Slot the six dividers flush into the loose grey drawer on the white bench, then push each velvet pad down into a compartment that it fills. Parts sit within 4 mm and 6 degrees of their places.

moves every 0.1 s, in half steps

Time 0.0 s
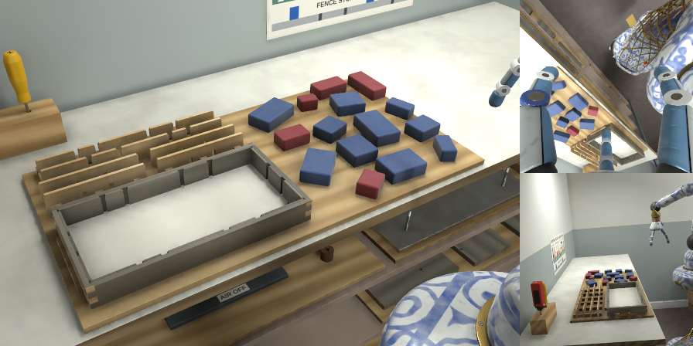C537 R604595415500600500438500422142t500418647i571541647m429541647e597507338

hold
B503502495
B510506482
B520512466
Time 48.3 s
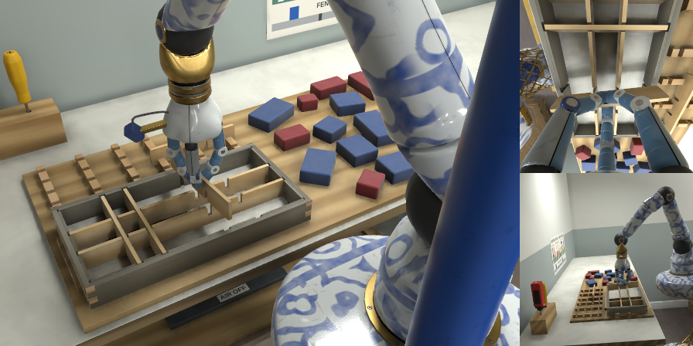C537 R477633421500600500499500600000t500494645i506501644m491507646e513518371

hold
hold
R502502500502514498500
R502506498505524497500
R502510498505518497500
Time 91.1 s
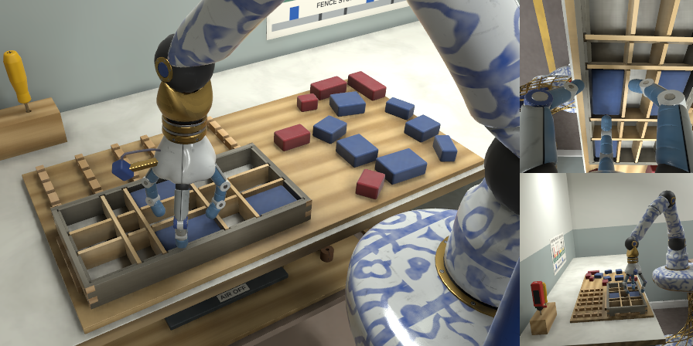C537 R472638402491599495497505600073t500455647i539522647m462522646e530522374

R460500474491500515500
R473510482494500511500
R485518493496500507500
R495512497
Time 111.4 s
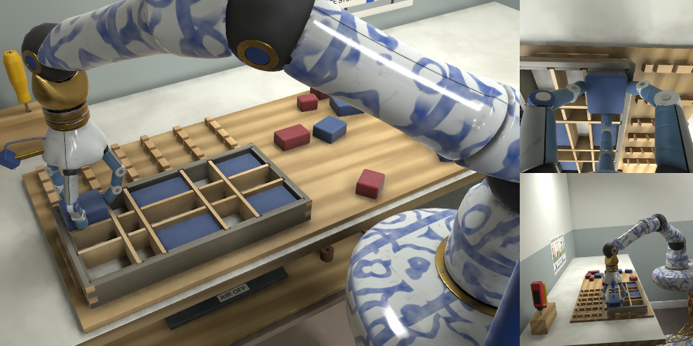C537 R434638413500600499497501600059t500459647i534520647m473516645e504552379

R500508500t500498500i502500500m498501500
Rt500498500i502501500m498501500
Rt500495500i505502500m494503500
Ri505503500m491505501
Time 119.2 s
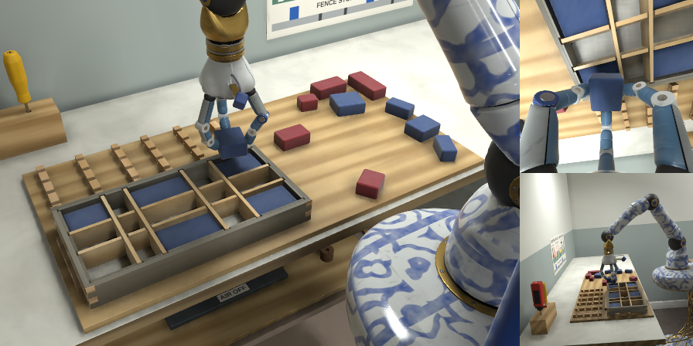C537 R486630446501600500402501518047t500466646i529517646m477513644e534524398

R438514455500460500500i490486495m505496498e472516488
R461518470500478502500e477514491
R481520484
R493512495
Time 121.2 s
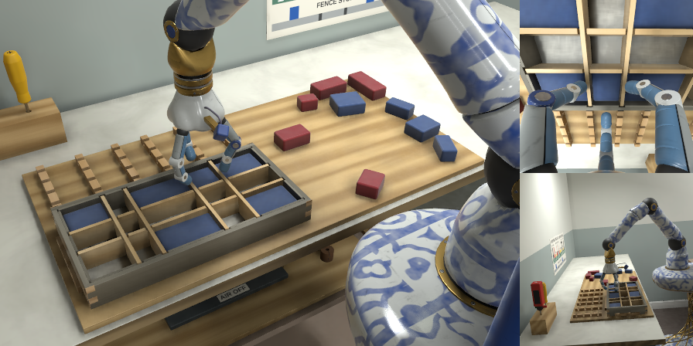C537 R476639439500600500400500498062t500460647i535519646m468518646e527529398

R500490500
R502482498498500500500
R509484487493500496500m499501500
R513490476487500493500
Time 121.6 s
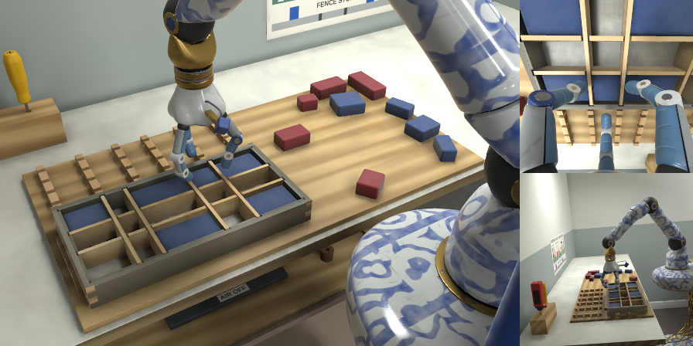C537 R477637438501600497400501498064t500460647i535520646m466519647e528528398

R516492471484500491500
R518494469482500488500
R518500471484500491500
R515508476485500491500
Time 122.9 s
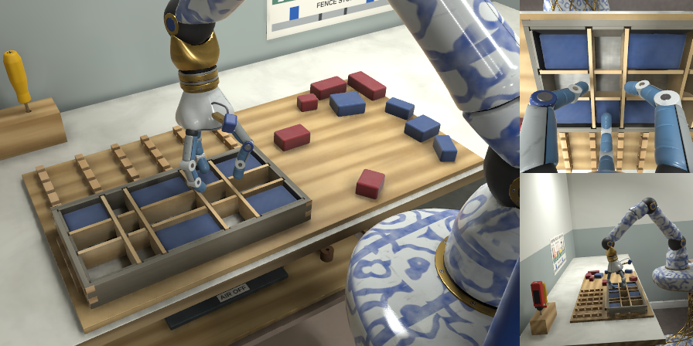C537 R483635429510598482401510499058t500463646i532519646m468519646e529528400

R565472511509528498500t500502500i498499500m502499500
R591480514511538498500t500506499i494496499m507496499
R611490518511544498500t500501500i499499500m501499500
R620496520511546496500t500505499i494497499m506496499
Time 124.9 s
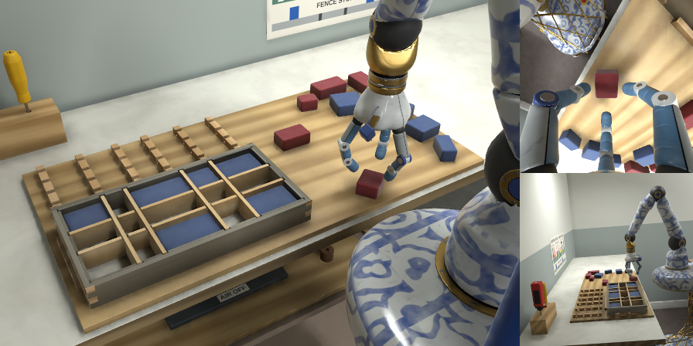C537 R551641442501600499443501582054t500465647i530518647m469518647e558512396

R500526500
R500526500502500502500
R500522500t500503500i498499500m503498500
R500516498500500500500t500505500i493496500m507496500
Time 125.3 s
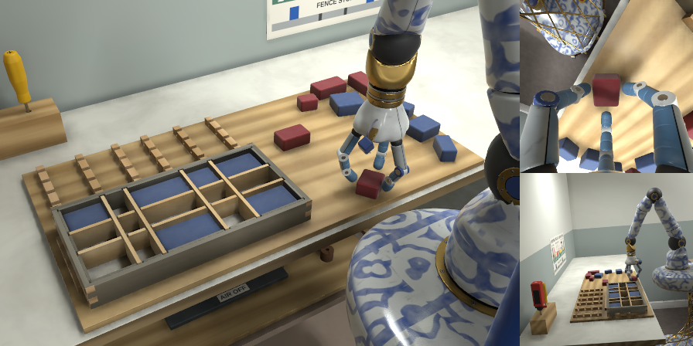C537 R551647442500600500443500582052t500466647i530517647m470517647e556514400

R500510500t500505500i491495500m506497500
Rt500505500i496497500m505497500
Rt500501500i499499500m502499500
Rt500505498i495496497m505497498
Rt500509497i489493495m510494496
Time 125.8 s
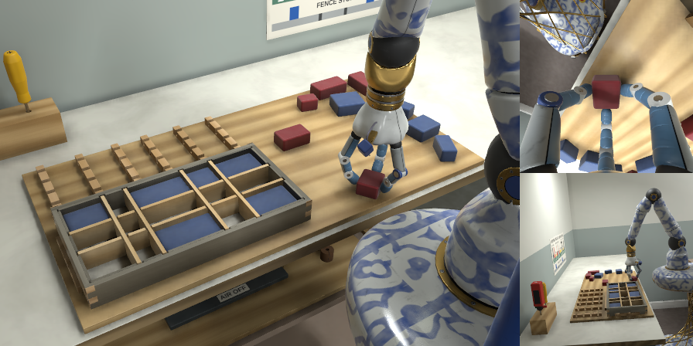C537 R551647442500600500443500582043t500469647i526516647m477514646e555515401

Rt500512495i485490493m513493494
Rt500511496i488490495m509495496
R500496500t500511496i488489495m507496497
R500482500
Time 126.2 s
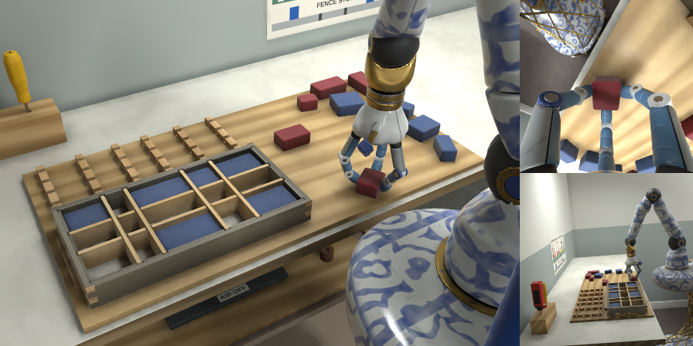C537 R551647442500600500443500582037t500471646i524516646m481511644e555515401

R498464500
R492442498
R478428496500502500500
R439440488500512500500i489488495
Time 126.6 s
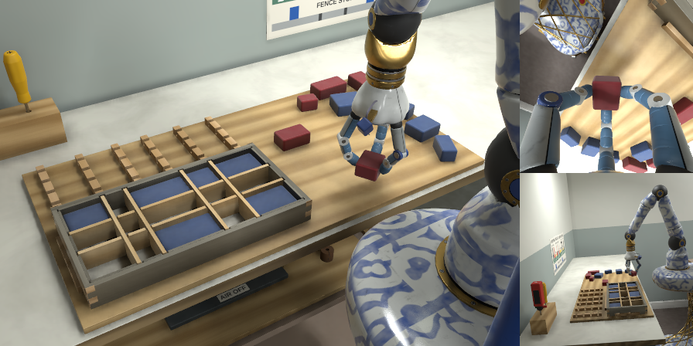C537 R549636442500600500444500583037t500471646i523516646m481511644e561510392

R402460478498522500500
R380480476498528500500
R375494475500532500500
R375500473500534502500
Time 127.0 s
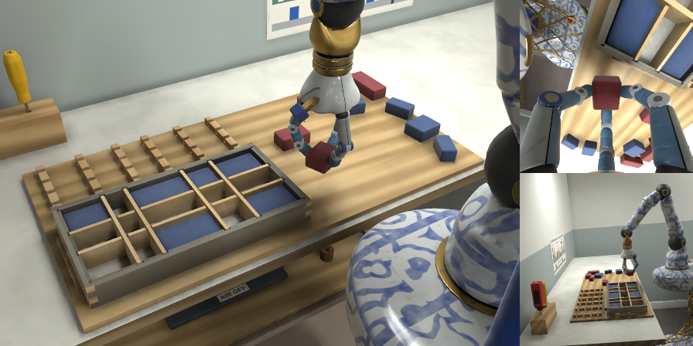C537 R525630436501600500462500592037t500471646i524516646m481511644e555511387

R375500471500534502500i489487494e435520487
R377502473500534502500
R383504474500534502500
R400508478500530502500
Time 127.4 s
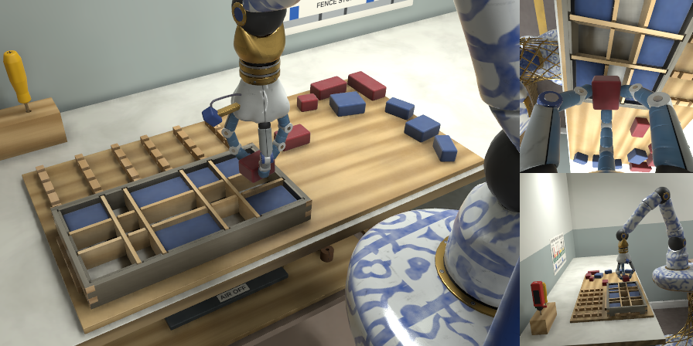C537 R499630430501600500487500599037t500471646i524515646m482511644e541516384

R420514482499524504500
R447520489501514504500
R473522494
R488514498500502502500i489487494
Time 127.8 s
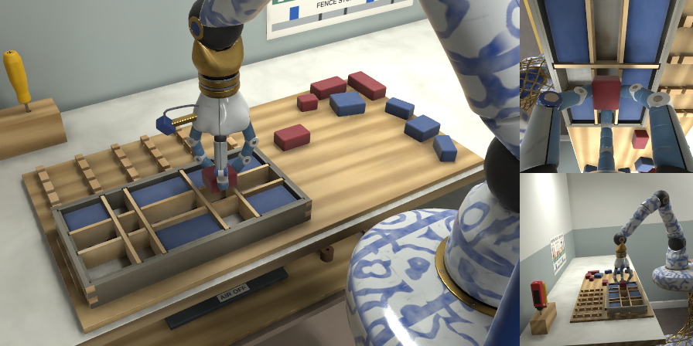C537 R487634427500600500498500600037t500471646i524515646m482511644e532521383

hold
hold
hold
hold
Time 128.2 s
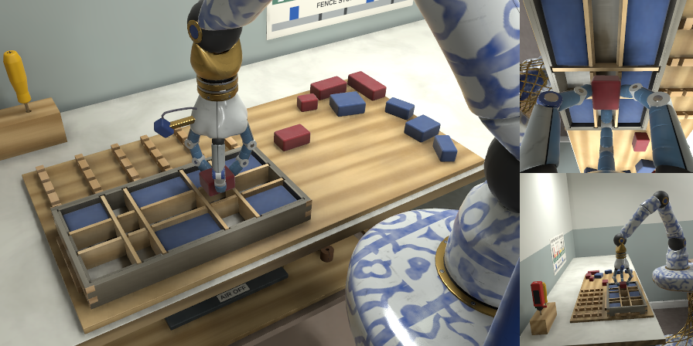C537 R486635427500600500499500600037t500470646i525515646m482511644e532521384

R500504498500498502500
R499508496498498502500m505497498
R498512498498500502500
R500514500t500508497i491491496m504498498
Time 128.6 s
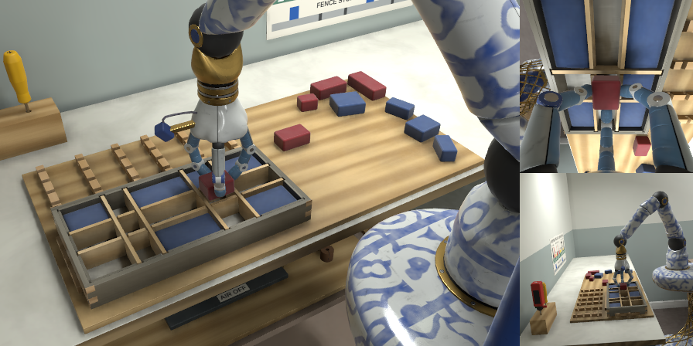C537 R486637426499600499498501600037t500470646i525515646m482511644e531522384

R502512500t500503499i497496499m501499499
R500508500t500499500i501500500m499500500
R500506500t500499500i501501500m499501500
R500508500t500498500i502501500m498501500
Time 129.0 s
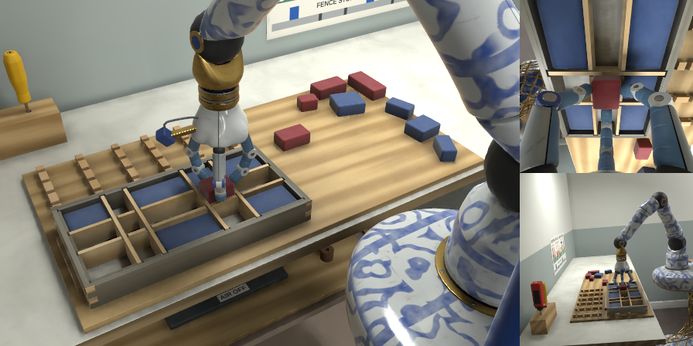C537 R486639426499600499498501600041t500468646i526516647m481512644e530523385

Rt500498500m498501500
Rt500496500i504502500m494503501
Rt500496500m492505502
Rt500498500i503501500m492505502
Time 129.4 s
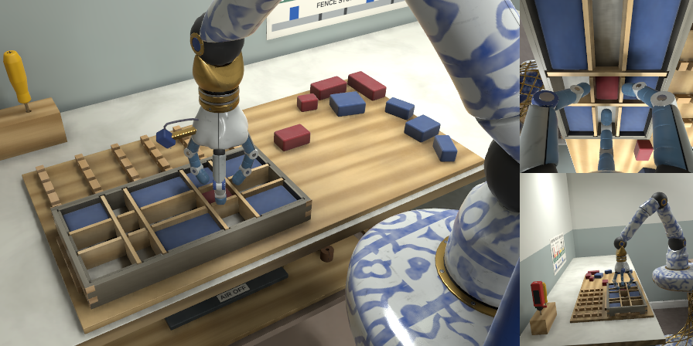C537 R486639426499600499498501600049t500465646i529517647m476514645e530523385

Rm494503501
R493496496497500504500
R482490490494500511500m498501500
R473490484490500520500
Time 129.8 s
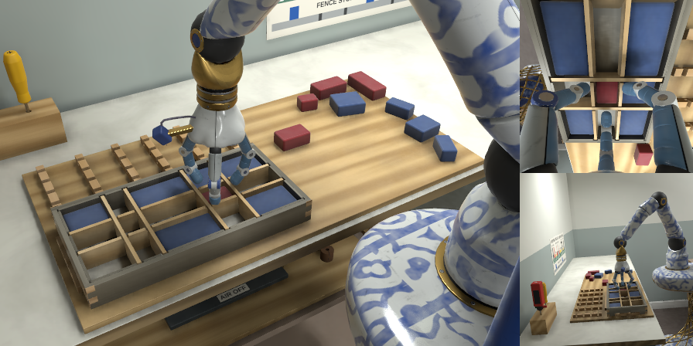C537 R483638425493600495498504600054t500464646i530518647m470517646e531522386

R467492479487500526500
R473504482487500522500
R482516490491500515500
R491516496
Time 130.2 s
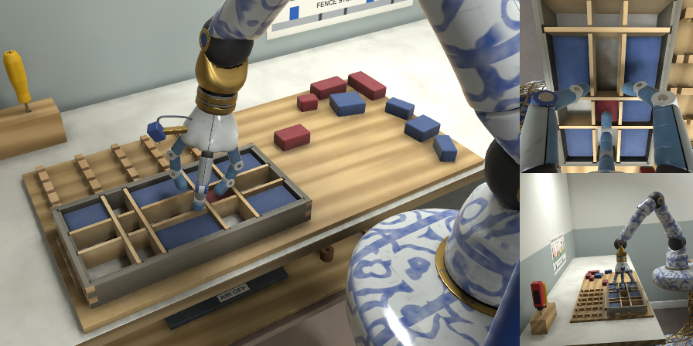C537 R477640421480597488497512599055t500464646i530517647m470518646e534522391

hold
hold
Rm499500501
hold
R500488500m498500501
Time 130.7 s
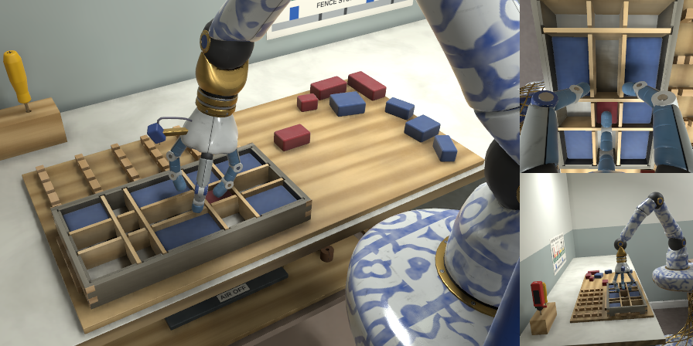C537 R477640421480597488497512599054t500464646i530517647m471517646e533522391

R502472502
R516462520
R534462544503500496500
R553472570504500493500m500501500
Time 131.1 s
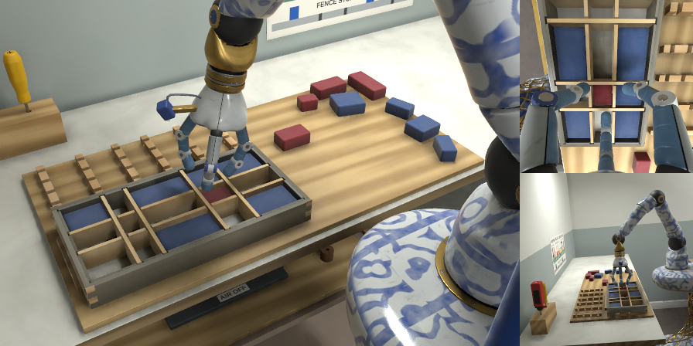C537 R481633426480597489497511599055t500464646i530517647m469517647e538519391

R568486587504502491500
R574496597504502489500e501508527
R576498599507502487500
R576500599507502487500
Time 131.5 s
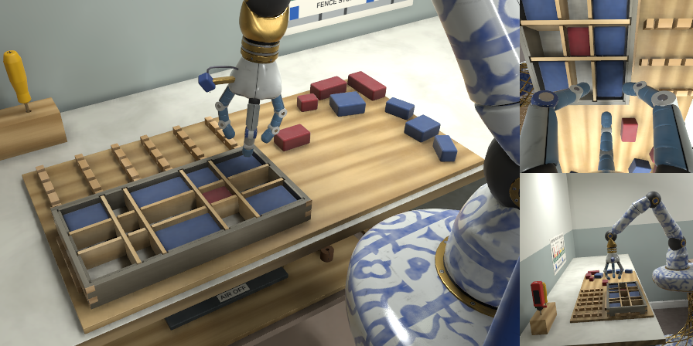C537 R498631450489599493499507600055t500464646i530517647m469518647e539520397

R578502599506500489500
R576504597506500489500
R573506592509502487500
R565516582508502489500
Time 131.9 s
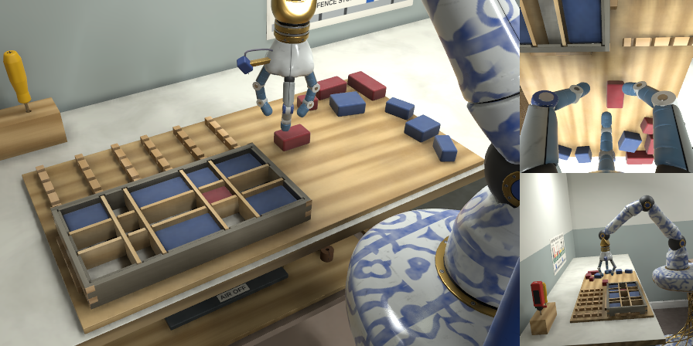C537 R515632471497600498501502600055t500464646i530517647m469518647e539525407

R552526566506502491500
R533530541
R514528519
R505518507
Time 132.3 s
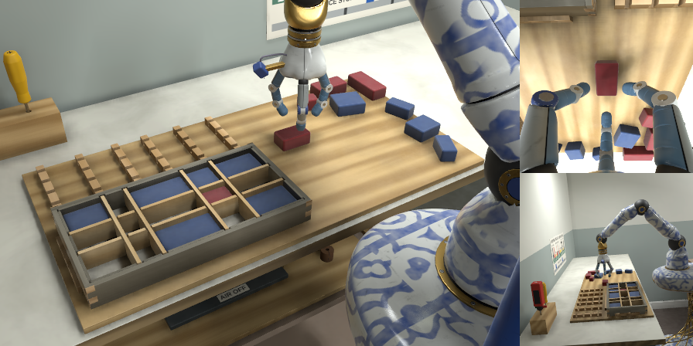C537 R521638479500600499501501600055t500464646i530517647m469518647e538530415

R502508502
hold
hold
R500506498
R504514499500502498500
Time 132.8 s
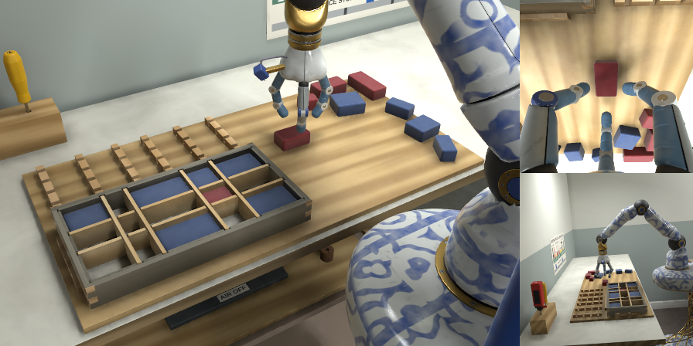C537 R521639479500600500501500600055t500464646i530517647m469518647e537531415

R504522501
R500526500
R500526498
R500522500t500502500i497499500m503498500
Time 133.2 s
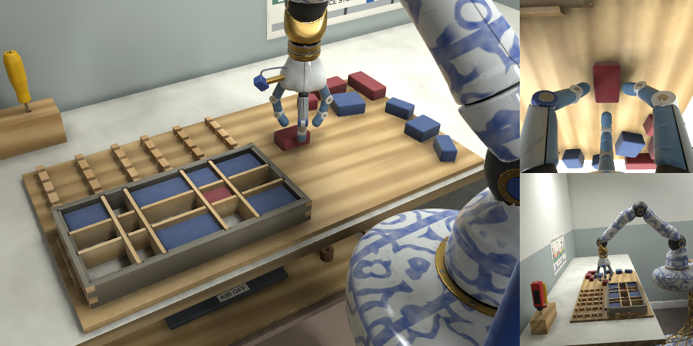C537 R521645479501600500502500600055t500464646i530517647m469518647e536533417

R500514500t500508500i493496500m508495500
R500510500t500501500i498499500m502498500
Rt500505499i493496498m507496498
Rt500499500i500499500m504498500
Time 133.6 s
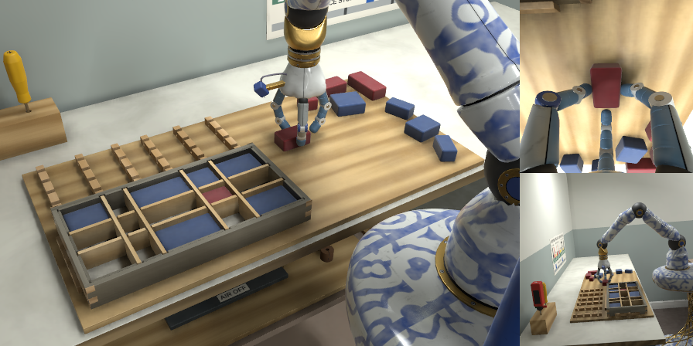C537 R521647479501600500502500600046t500468646i526516647m474515647e535534418

Rt500503500i496498499m504498499
Rt500507498i492495497m507496497
Rt500511497i487491495m511493495
Rt500511496i488491495m510494495
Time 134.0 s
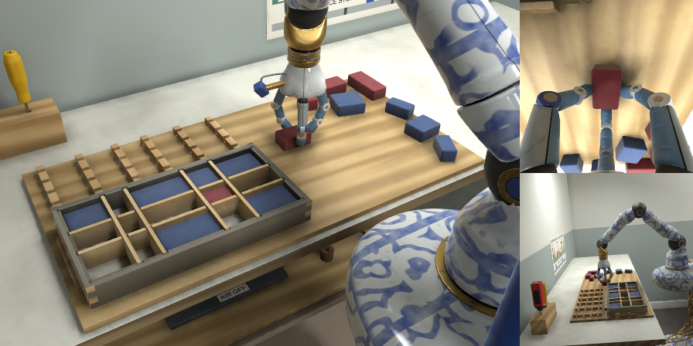C537 R521647479501600500502500600037t500470646i523516646m481511644e536534418

R500496500t500511496i489489495m508495497
R500482500m507496497
R498464498
R493442493i489489495e504476472
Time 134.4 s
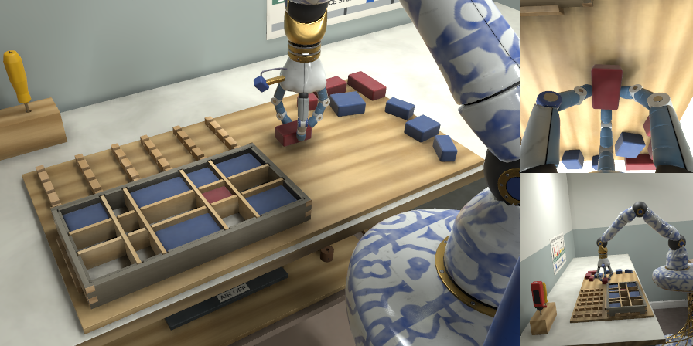C537 R521643479501600500502500600036t500470646i523516646m482510644e536532416

R485428485
R455438458
R428460430i490488495
R413480417
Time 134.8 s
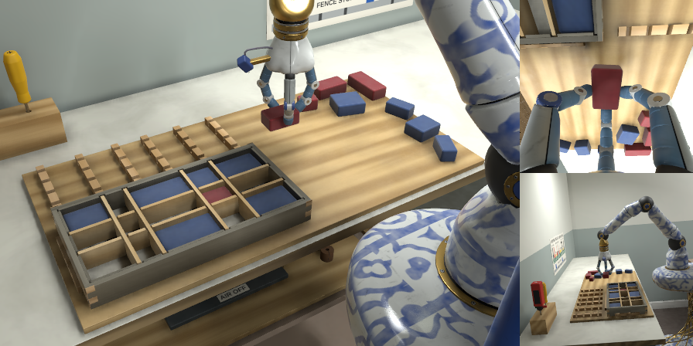C537 R512631470501600500502500600036t500470646i523515646m482510644e536526406

R411494415498498500500
R409500412
R408500410
R408500410
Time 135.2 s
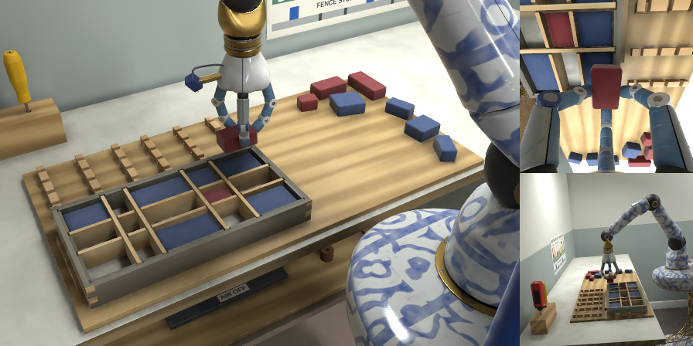C537 R495630453501600500501500600036t500470646i524515646m482510644e531524394

R409500412500498502500i490487495
R409500414e468512455
R409500412500498500500
R409500412
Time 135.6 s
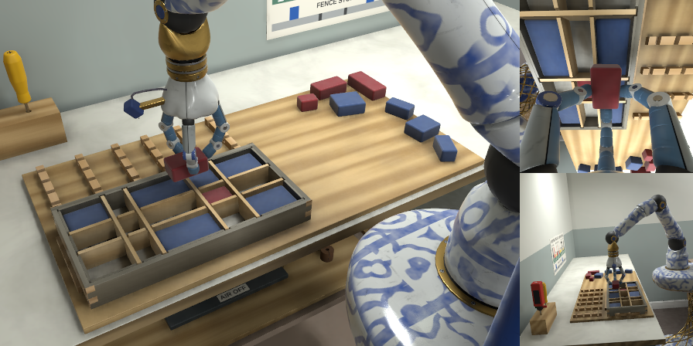C537 R473630430501600500500500600036t500470646i524514646m483510644e525527384

R411500413498498502500
R411500413
R415502418500498502500
R427508428m505497498
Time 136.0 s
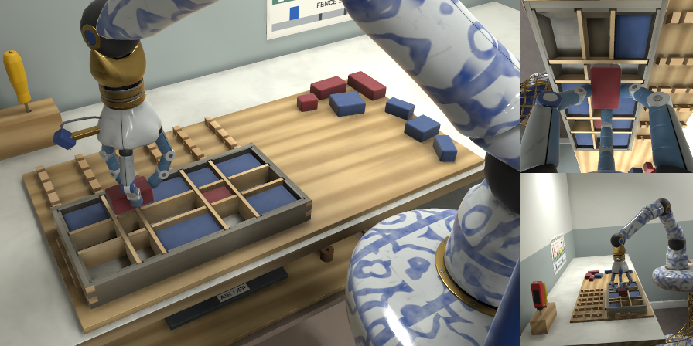C537 R454630411501600500499500600036t500470646i524514646m483510644e517533377

R442514443
R464518464
R481520482
R493512493
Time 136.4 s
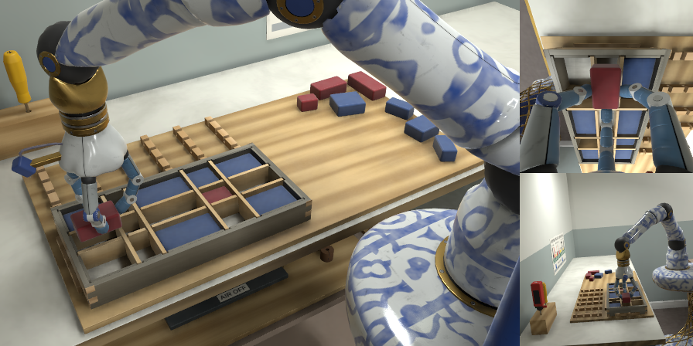C537 R445633402501600500499500600036t500470646i524514646m483510644e512539373

hold
hold
Ri489487494m504496498
R500500502
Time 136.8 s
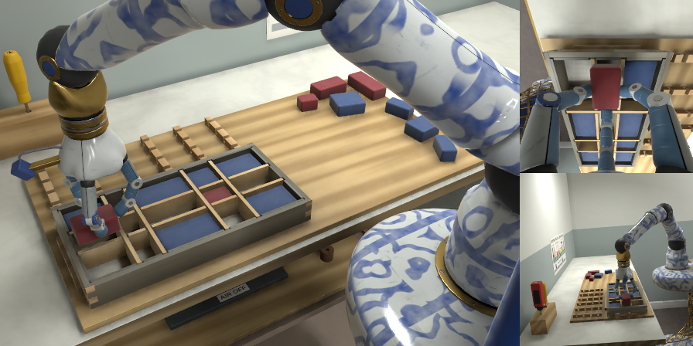C537 R445634402501600500499500600036t500470646i524514646m483510644e512539373

R498504502500502502500
R496508501
R498510502
R500510500t500509497i491491496m503498499
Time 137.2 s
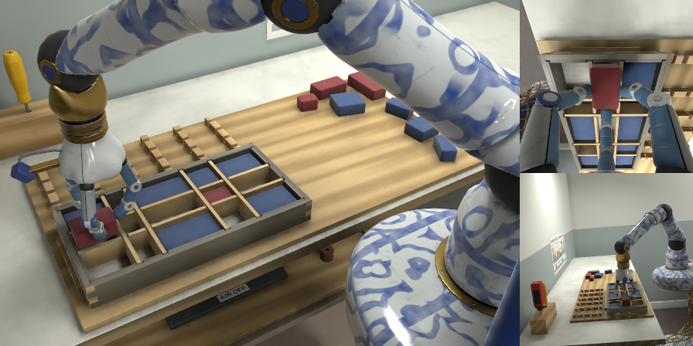C537 R444636402500600500500500600036t500470646i524514646m483510644e512539374

R500510500t500503499i497497499m501499500
R500510500t500499500i501500500m499500500
R500510500t500499500i501500500m499501500
R502508500t500498500i502500500m498501500
